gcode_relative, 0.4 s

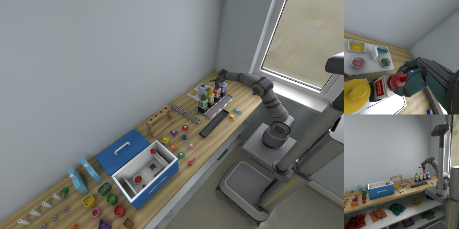R 613 -145 155, 0 0 -100, 62 -78 0, 29, tips 7 18 104, 22 59 105, 5 62 106. Base. Camera 30 867 1059, 52 -44 -74, -70 -71 -6

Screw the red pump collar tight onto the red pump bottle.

G91 G1 X-0.4 Y0.0 Z-0.3 A0.1 B-0.2 C-10.0 S14.7
M100 (thumb) 2.4 0.2 -0.5
